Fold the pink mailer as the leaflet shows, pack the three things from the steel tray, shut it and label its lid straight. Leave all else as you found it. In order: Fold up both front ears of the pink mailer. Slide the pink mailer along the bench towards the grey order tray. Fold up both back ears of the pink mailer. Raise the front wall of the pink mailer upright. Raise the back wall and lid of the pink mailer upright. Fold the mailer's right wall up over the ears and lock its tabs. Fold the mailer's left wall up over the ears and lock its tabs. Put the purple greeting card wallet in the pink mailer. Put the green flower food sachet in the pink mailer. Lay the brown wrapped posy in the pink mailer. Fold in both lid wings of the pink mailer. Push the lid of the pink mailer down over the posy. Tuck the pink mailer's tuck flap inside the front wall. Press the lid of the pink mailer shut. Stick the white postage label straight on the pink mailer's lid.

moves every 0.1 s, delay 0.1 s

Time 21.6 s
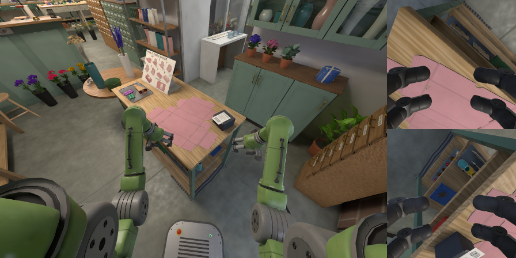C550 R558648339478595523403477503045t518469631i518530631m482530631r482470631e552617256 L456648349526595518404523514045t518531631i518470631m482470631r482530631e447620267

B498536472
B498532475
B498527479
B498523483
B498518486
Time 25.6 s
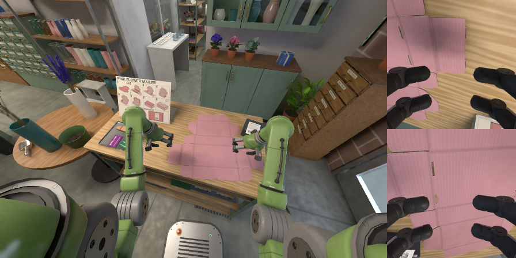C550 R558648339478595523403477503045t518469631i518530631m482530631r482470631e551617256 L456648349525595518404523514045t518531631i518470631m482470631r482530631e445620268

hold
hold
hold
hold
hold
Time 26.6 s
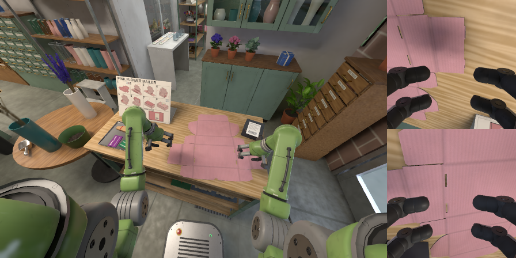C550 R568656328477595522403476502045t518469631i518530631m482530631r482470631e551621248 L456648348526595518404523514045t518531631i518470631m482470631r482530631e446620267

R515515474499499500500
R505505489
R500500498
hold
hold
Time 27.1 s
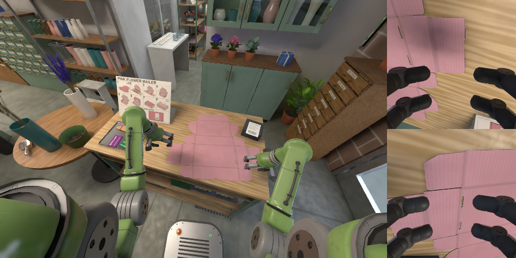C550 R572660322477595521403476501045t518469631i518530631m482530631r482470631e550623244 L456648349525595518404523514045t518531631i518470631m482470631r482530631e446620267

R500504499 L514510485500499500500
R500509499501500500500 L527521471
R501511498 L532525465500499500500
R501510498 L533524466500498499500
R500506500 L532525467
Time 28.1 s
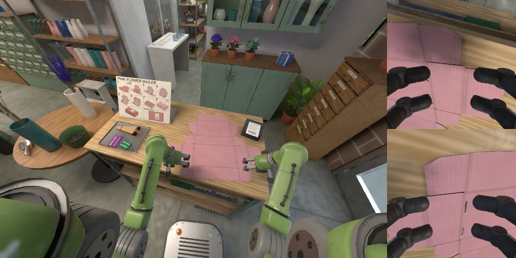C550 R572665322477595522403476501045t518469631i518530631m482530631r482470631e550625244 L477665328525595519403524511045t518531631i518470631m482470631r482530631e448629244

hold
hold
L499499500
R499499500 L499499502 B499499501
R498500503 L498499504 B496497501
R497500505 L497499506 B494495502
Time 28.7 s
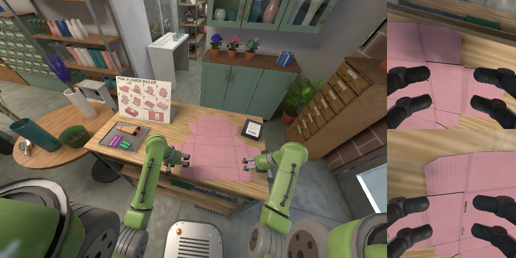C550 R572665323477595522403476501045t518469631i518530631m482530631r482470631e550625244 L477665328525595519403524511045t518531631i518470631m482470631r482530631e448629244

R497499505 L497499507500501500500 B492494503
R497499507 L497499509 B490493504
R496499508500501500500 L496499511 B489492504
R495499509 L496499512 B489492504
R496499509 L496499512501501500500 B489492504
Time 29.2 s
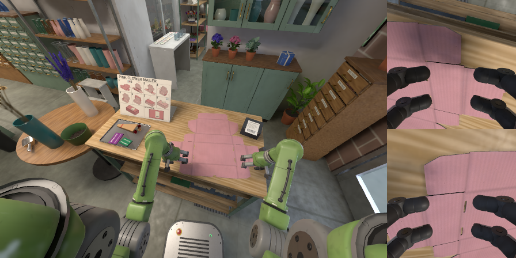C550 R570664327477595522403476502045t518469631i518530631m482530631r482470631e551625247 L475665334526595518404524512045t518531631i518470631m482470631r482530631e449629250

R496500509500501500500 L496500511 B490492504
R496499508 L496500509 B491493503
R497500505 L497499507 B493495502
R498499503 L498500504500501500500 B495497502
B498498501
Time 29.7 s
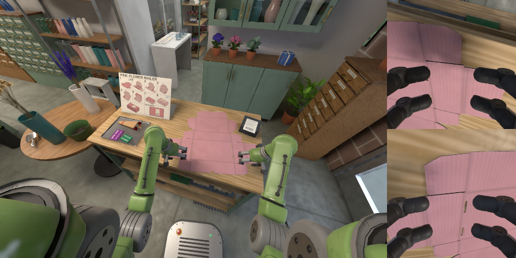C550 R568665331477595522403476502045t518469631i518530631m482530631r482470631e551625250 L473665339526595518404524513045t518531631i518470631m482470631r482530631e449629255

R498499500 L499500500500500500500
hold
hold
hold
hold
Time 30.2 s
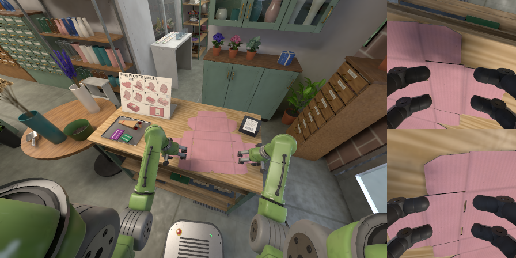C550 R568665331478595522403477502045t518469631i518530631m482530631r482470631e552625249 L473665339526595518404524513045t518531631i518470631m482470631r482530631e449629255

R503517497 L505516497
R506533496500501500500e499509494 L509533496e500507492
R506535496 L509535497
R503528497 L507528498
R500521498 L504520498
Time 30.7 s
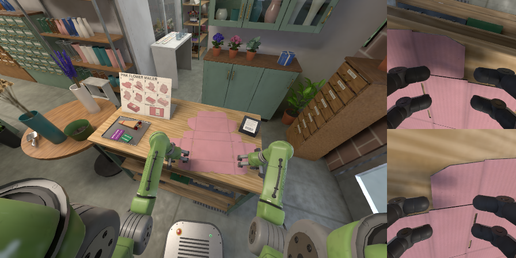C550 R570677330477595522403476503045t518469631i518530631m482530631r482470631e551630248 L477677339526595518404523513045t518531631i518470631m482470631r482530631e449633253

R498514499 L502514498
R498507499 L501507499
hold
Rt500499502
Rt500499503 Lt500501502
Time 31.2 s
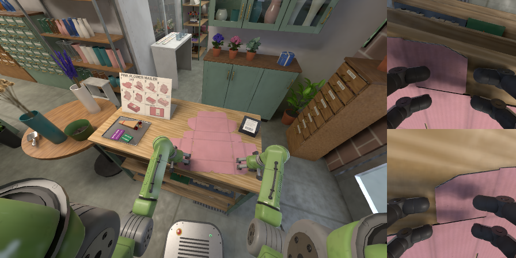C550 R570682331479595522403478503044t518470629i518530631m482530631r482470631e551631248 L478682339525595518404523513044t518530629i518470631m482470631r482530631e449634253

hold
R494503499 L505503498t500501503
R490502499t500498504 L509501498
R489501500 L510500498t500501503
R490499500 L509498498
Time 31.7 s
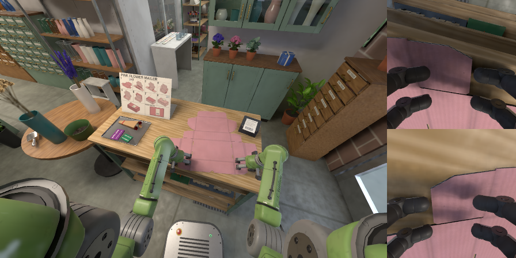C550 R568681331479595522403478503045t518469630i518530631m482530631r482470631e550631247 L480681339525595518403522513045t518531630i518470631m482470631r482530631e449633253

R491495500 L507494498
R493491500t500504501 L505490499
R494485500t500507499 L505484500t500493499
R493482500t500509497 L507481499t500491498
R489481500t500511496 L511480498t500489497
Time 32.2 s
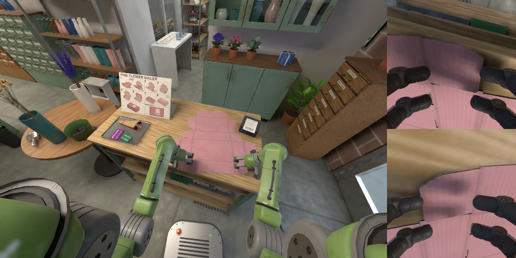C550 R565676331479595522403477503053t518462635i518530631m482530631r482470631e550628246 L482676338525595518403522513052t518538634i518470631m482470631r482530631e450631253

R485482500t500513495 L514481497t500488496
R481484500t500514495 L517484497t500486495
R482488501t500515495 L517488497t500485495
R494494499t500513497 L506493498t500487497
R510499497t500508500 L490499499t500492499
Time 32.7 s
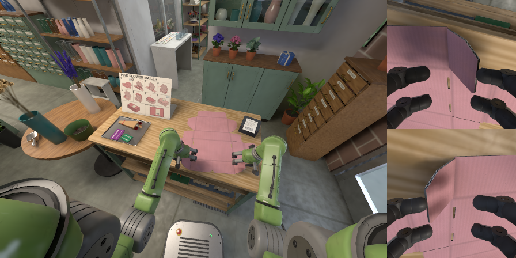C550 R560667332479595522402478503041t518473627i518530631m482530631r482470631e550625247 L488667338525595518404522514042t518527628i518470631m482470631r482530631e451629256

R523505496t500503501 L476504501t500497501
R529509496t500495503 L470508501t500505502
R519507497t500492503 L480507500t500507503
Rt500493502 L492503499t500507502
R500499499
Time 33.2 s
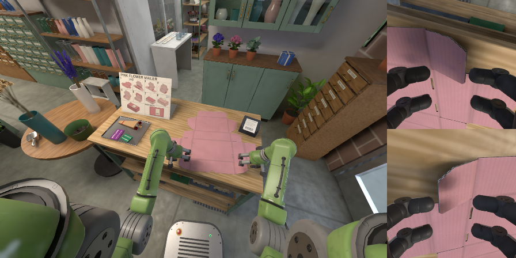C550 R570670330477595522403476503042t518472630i518530631m482530631r482470631e551626248 L477669338526595518404524513042t518528630i518470631m482470631r482531631e449630253

hold
R500501499 L500501500
R499512499 L500511500
R498522500 L501522500
R497524500 L502525499
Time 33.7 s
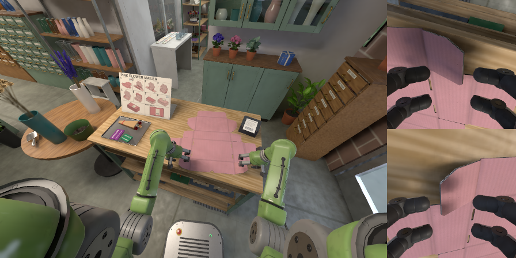C550 R570673330478595522403476503044t518470631i518530631m482530631r482470631e551628248 L477673338526595518404524513045t518530631i518470631m482470631r482530631e449631253

R495521500 L504521499
R487511500 L512510497
R479499500 L521499497
R476488501 L523489497
R476483501 L523483497
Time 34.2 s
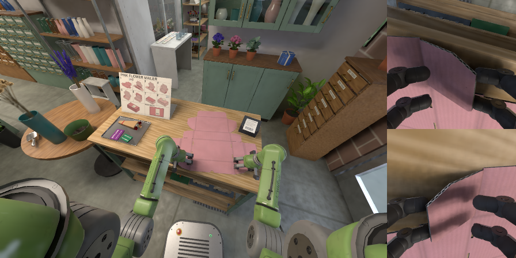C550 R563679331478595522403477503044t518470631i518530631m482530631r482469631e549629245 L484679338525595518404523513045t518530631i518470631m482470631r482531631e450632253

R475483501 L525482497
R473486502 L527486497
R471492502 L529492497
R470498502r500502500 L530499496r500498500
R472507502 L528507496
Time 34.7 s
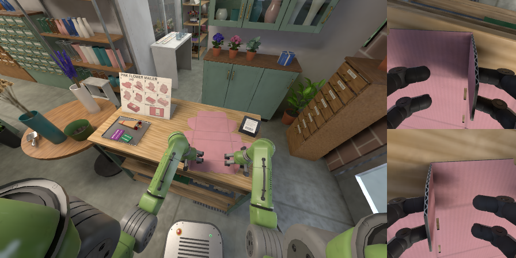C550 R548672332478595522403477504045t518469631i518530631m482530631r482469631e547628244 L499673337525595518404523513046t518531631i518470631m482470631r482531631e453630257

R476514501r500501500 L523513497r500499500
R483515500 L516515498
R492511500 L507511498
R506493499 L493493500t500499500
R518473498 L481474501
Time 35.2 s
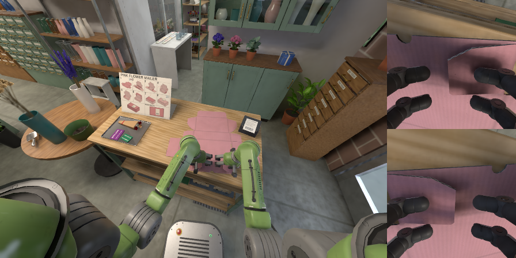C550 R540678333478595522403477503045t518470631i518530631m482530631r482470631e547629243 L507678336525595518404523513045t518531631i518470631m482470631r482530631e454631258

R522463498 L477463502
R521464502 L479463505
R511473517 L491473519
R501485532 L505485532
R494498538 L512498537
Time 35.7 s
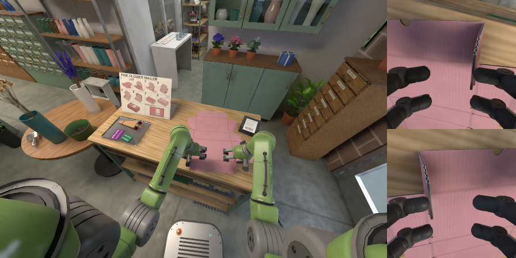C550 R549662339478595522403476503045t518470631i518530631m482530631r482470631e549623254 L500662343526595518404524513045t518530631i518470631m482470631r482530631e456625266

R492509535 L513509533
R494523519 L508522518
R497532503 L503532502
R498532495 L500533494
R499527494 L499528494
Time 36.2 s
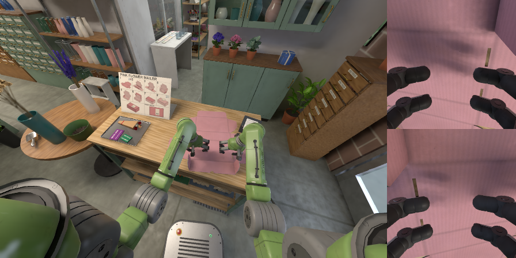C550 R546672348477595521403476503045t518470631i518530631m482530631r482470631e549626259 L504672352525595517404523513045t518530631i518470631m482470631r482530631e458628270

R499523496 L499523497
R498519499 L498518499
R489511501 L489510501
R478505501t500499501 L479504501t500501501
R472504500 L473503501e491506495
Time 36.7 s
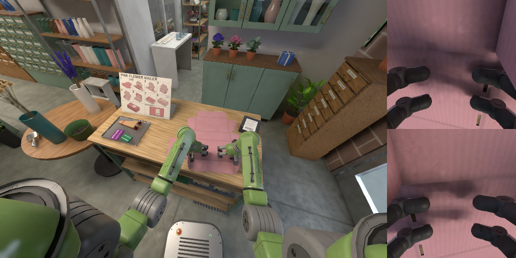C550 R543681349478595522403477503044t518470629i518530631m482530631r482470631e548629259 L501681353525595518404523513042t518528629i518470631m482470631r482530631e456630270

R470504501t500499502 L471503501t500504502e491506495
R470504501 L470503501t500505502e492504495
R471504501t500500503 L471503501
R471504501 L471503502t500506502
R473502501 L473502501t500506502
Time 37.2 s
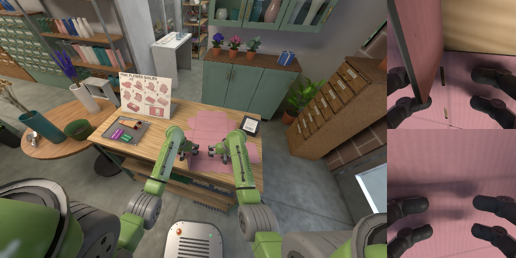C550 R529680351479595522403478503045t518469629i518530631m482530631r482470631e545628261 L487680354525595518404523513042t518528630i518470631m482470631r482530631e453631269

R483494501t500499503 L483493501t501507503
R494484502 L493483503
R504475510502500501500 L498475511501500499500t500501501
R512474517503500501500t500501499 L497474518502500499500t500497499
R521481525504500500500t500501498 L489481528504500500500
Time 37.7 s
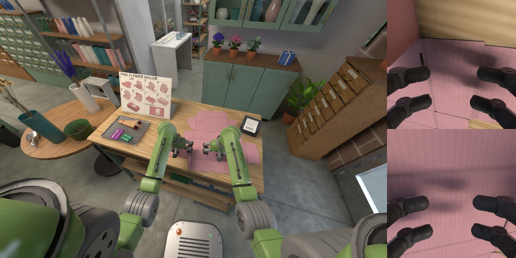C550 R525672354478595523403477503046t518469632i518530631m482530631r482470631e545625264 L481673357526595519404524513048t519534632i518470631m482470631r482530631e452628272

R528490532505500500500 L480490536506500500500t500497499
R531494535506500500500 L476494540507500500500
R531495535507500499500 L475495540507500500500
R530495534507501499500 L475494539507500499500
R531494534508501499500 L475494539507500499500
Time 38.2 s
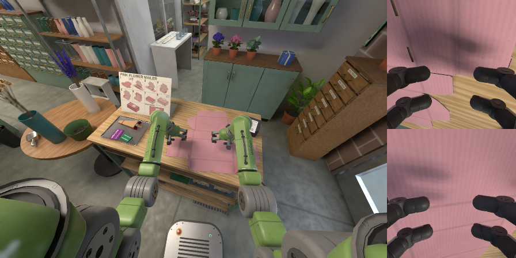C550 R540668372478592532403477501044t518470630i518530631m482530631r482470631e549622276 L470668378527592528404523516045t519530631i518470631m482470631r482530631e449624285

R531494534508500499500 L476494539507499500500
R529495531507500499500 L478495536507499500500
R518497519 L486496522505500500500
R507498506
hold
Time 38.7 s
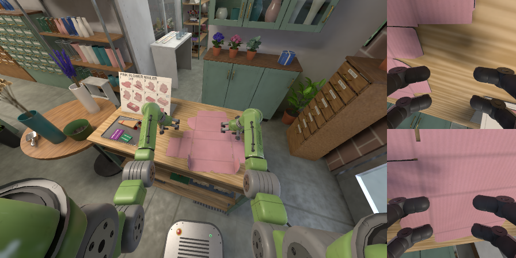C550 R553666386479589541403477499045t518470630i518530631m482530631r482470631e554619284 L459666394528589536404522518045t519530631i518470631m482470631r482530631e446621294

R499498497
hold
hold
L500501500
R500500500 L500501500
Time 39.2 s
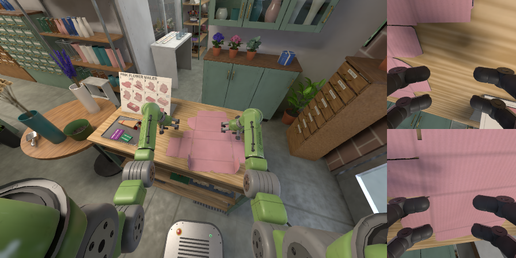C550 R553666387479589541403478499045t518470630i518530631m482530631r482470631e554619285 L460666395528589537404522518045t519530631i518470631m482470631r482530631e446621295

R500500500
hold
hold
L500499499
R498501498497500498500t500496503i500505504m500505504r500495504e498491506 Le500493501
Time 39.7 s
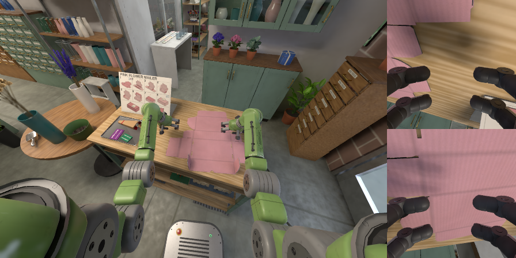C550 R553666387479589541403478499045t518470630i518530631m482530631r482470631e554619285 L459666395528589537404522518045t519530631i518470631m482470631r482530631e446621295

R496505498491501495500t500493509i500508511m500508511r500489512
R494507498486502494500t500491511
R494509497484502493500t500494508i500506508m500506508
R494507498485502492500t500495504
R494508497485502492500t500498502r500500501
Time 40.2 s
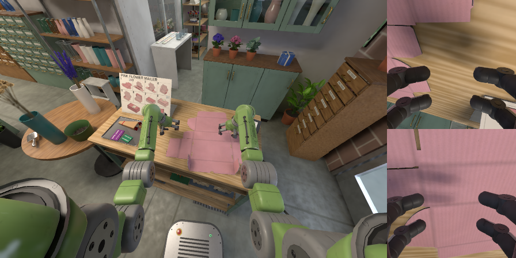C550 R551672386489597522401488505064t518460642i518540642m482540642r482459643e551611296 L459668395527589537404522518045t519530631i518470631m482470631r482530631e446622294

R495508497486502493500
R495508497487501494500t500502499
R497509497491501496500
R499510498496501498500t500499500
R500513498
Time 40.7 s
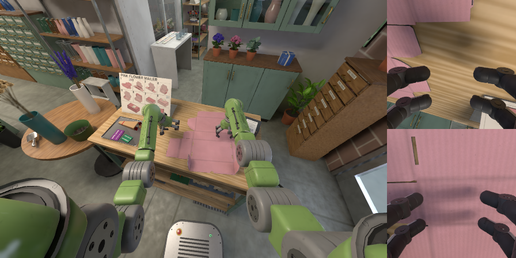C550 R549677384500600500400500509065t518460642i518541643m482541643r482459643e548602307 L460668395528589537404522518045t519530631i518470631m482470631r482530631e446622294

R500513498
R494510498
R484505499
R476505500m500502500
R473505500i500504500
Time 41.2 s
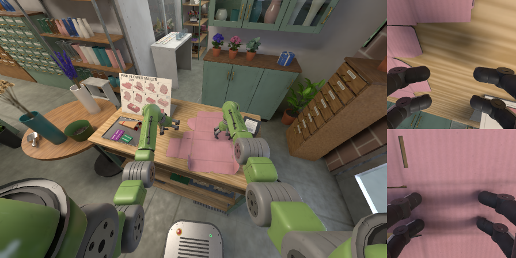C550 R545681386500600501400500509064t518458643i518538643m482539643r482457643e545602310 L459668395527589537404522518045t519530631i518470631m482470631r482530631e446622295

R472505500i500505501m500503500r500503500e487503503 Le500498502
R471505499i500506501m500504501e486504503 Le500497501
R472505498i500506501r500504500
R472505498t500501500i500507501m500505501r500504500
R478505498i500508501r500504500
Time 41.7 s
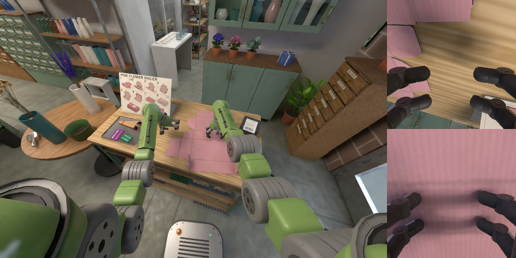C550 R531680387500600501400500509064t518458643i518538642m482539643r482457643e538600312 L459667395528589537404522518045t519530631i518470631m482470631r482530631e446620295

R489505497
Ri500507502m500506501r500503501
hold
R498505496t500501500m500506501r500502501
R501498495500500501500t500505495i500496493m500495493r500506493
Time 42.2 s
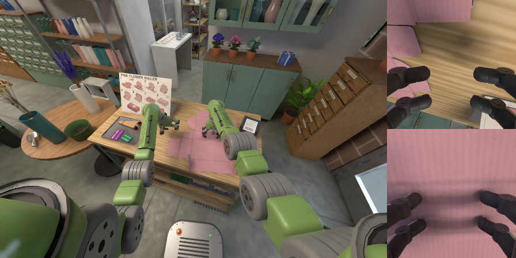C550 R527680387500600501400500509066t518459643i518541643m482542643r482460643e536599312 L459667395528589537404522518045t519530631i518470631m482470631r482530631e446620295

R507486492502499502500t500509489i500490487m500488487r500510487
R519477489505499503500t500513491i500491499m500491499r500505499e515521474
R531480482505500505500t500513496i500482497m500482497r500516497 Le500502501
R541486477505500505500t500496502i500498496m500498496r500501496
R546491475505499505500t500493500i500502494m500502494r500498494
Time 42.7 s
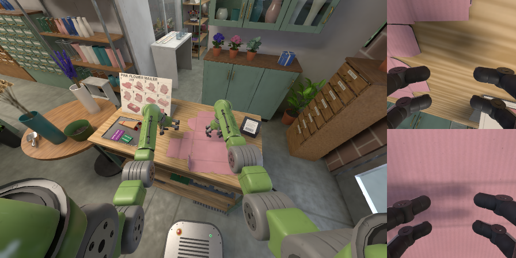C550 R537674381494600507401494508036t518474634i518526637m482527637r482474637e545611297 L460668394528589537404522518045t519530631i518470631m482470631r482530631e446622294

R548493476505499505500t500495496i500506496m500506496r500494496
R548495477504499505500t500503496i500499497m500499497r500501497
R548497480504499505500t500502498i500500499m500500499r500500499
R547500484504500504500t500501499
R547503489504500503500t500500499
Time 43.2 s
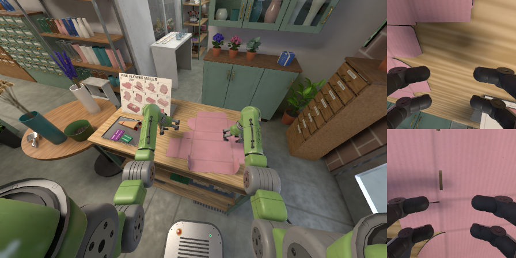C550 R562671370485598516402484506044t518469631i518529630m482529630r482471630e557618284 L459668395528589537404522518045t519530631i518470631m482470631r482530631e446622295

R546506495503499503500
R546509498502499503500
R547510500502500502500
R542511501502500502500
R533511501502500501500
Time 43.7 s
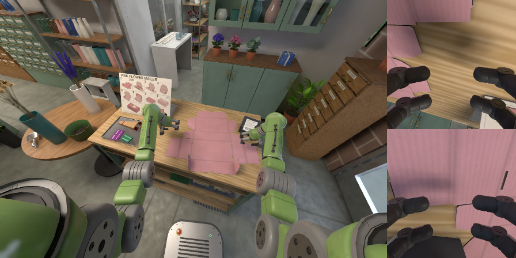C550 R587675369479596520403478504045t518469631i518530631m482530631r482470631e569617286 L459668395528589537404522518045t519530631i518470631m482470631r482530631e446622295

R521512499502500500500
R508514498
R494511500
R483505501
R478501501
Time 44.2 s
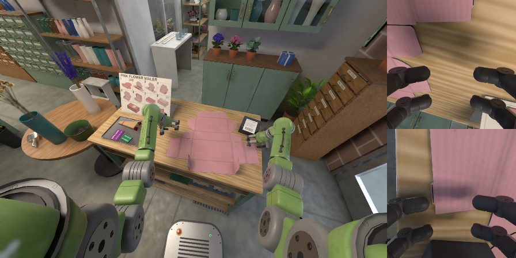C550 R592682370478595522403477503045t518469630i518530631m482530631r482470631e571618287 L459668395527589537404522518045t519530631i518470631m482470631r482530631e445622295

R476500500
R476500500
R475500501t500501501
R475500501
R476500501
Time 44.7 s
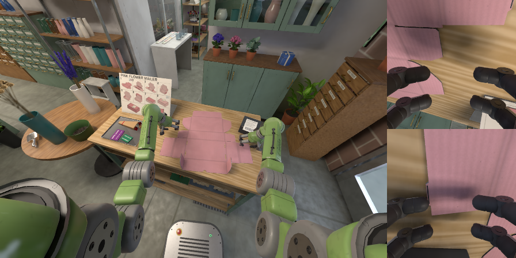C550 R580682371479595522403477503045t518469630i518530631m482530631r482470631e565621285 L459668395528589537404522518045t519530631i518470631m482470631r482530631e446622295

R476500501
R476500501
R482500501
R491500500
hold
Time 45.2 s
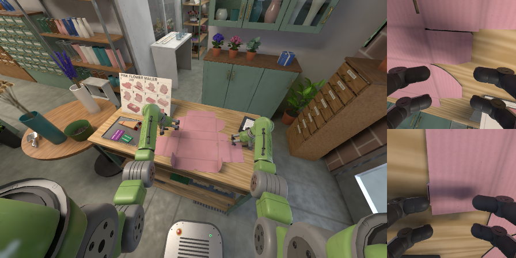C550 R570682372479595522403477503044t518470631i518530631m482530631r482470631e561622284 L459668395528589537404522518045t519530631i518470631m482470631r482530631e446622295

hold
Rt501500500
R501496501 L499504500
R503488505 L498511501
R498483512502500501500 L497516502
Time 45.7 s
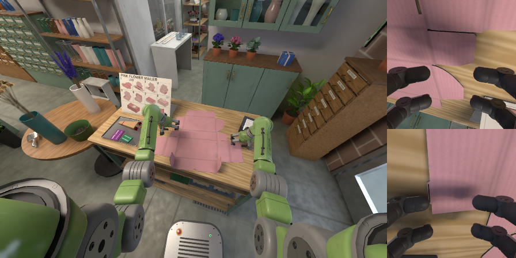C550 R570680373478595522403477503044t519470631i518530631m482530631r482470631e561621285 L459670395528589537404522518045t519530631i518470631m482470631r482530631e445622295

R486485516505501500500t499500500 L497516502500501500500
R474491519508501499500 L497515501
R467497520510501499500 L498512501
R466502519511501499500 L499511500
R470506515510500499500 L500510499
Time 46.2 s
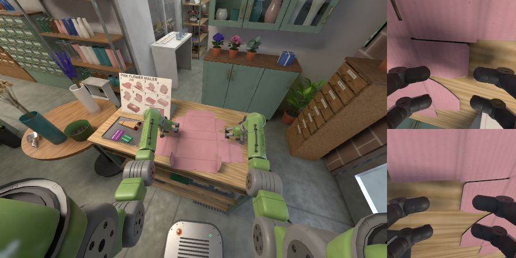C550 R557677384480591536403478502044t518470631i518530631m482530631r482470631e555622285 L458678397528589537404522519045t519530631i518470631m482470631r482530631e445623296

R478509510507500500500 L501507499
R488511505504500500500 L501506499
R493510502502500500500 L504504499
R493504500 L507501498
R491501499 L509500497
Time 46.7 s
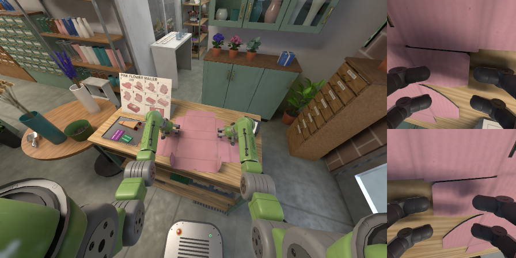C550 R549681388480589542402478500044t518470630i518530631m482530631r482470631e552625284 L460681397528589537404522519045t519530631i518470631m482470631r482530631e446624296

R490500499 L509500498
R491497500 L508497499
R494493500 L507493499t499497499
R495488500t501507499 L506487499t499494498
R493483500t501509498 L507483498t500492498
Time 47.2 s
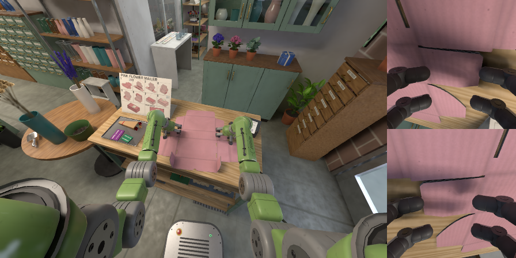C550 R547678387480589542402479500051t518463632i518530631m482530631r482470631e551624284 L462678396527589537404521519052t518537632i518470631m482470631r482530631e447624295

R490480500t500510498 L510481497t500490497
R486481500t500511497 L514481497t500488497
R483483500t500513497 L517483497t500487496
R481487501t500514496 L519488497t500486497
R488493500t500513497 L512493498t500488498
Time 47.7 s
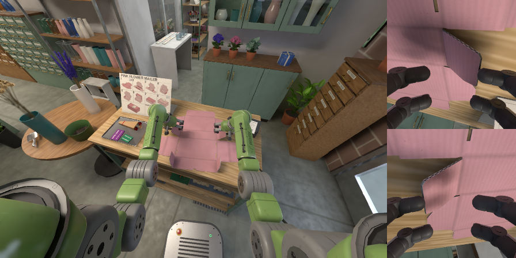C550 R541667389481589542402479499045t519469629i518530631m482530631r482470631e549621286 L468667397527589538404520520045t518531629i518470631m482470631r482530631e449621297

R502498498 L498498498t500491499
R517503496t500504501 L482503500t500496501
R529506496t500496502 L471507502t501503502
R526508495t500493502 L474508501t501507503
R513504497t500493502 L487503499t500507502
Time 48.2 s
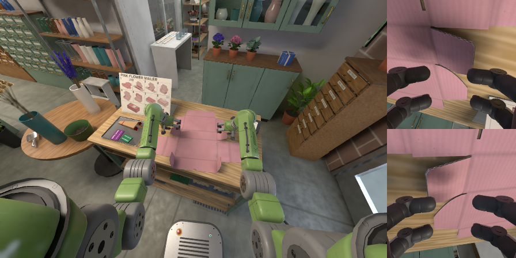C550 R550669387480589542403478500040t519474630i518530631m482530631r482470631e553622284 L459670396528589537404522519041t518526630i518470631m482470631r482530631e446621296

hold
Lt500502500
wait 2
R500499498
R500498498
hold
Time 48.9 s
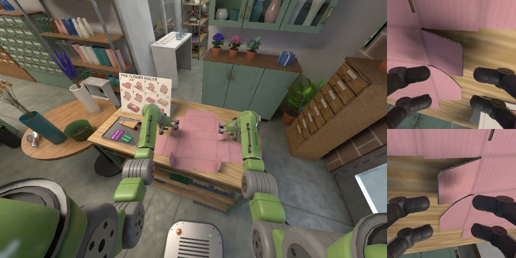C550 R550670387480589542402478500044t519470631i518530631m482530631r482470631e553622284 L458670396528589537404522519045t519530631i518470631m482470631r482530631e445621296

hold
L500499499
hold
R501501499 L500501499
R500512498500501500500 L501511500
R499522498 L501522500500501500500
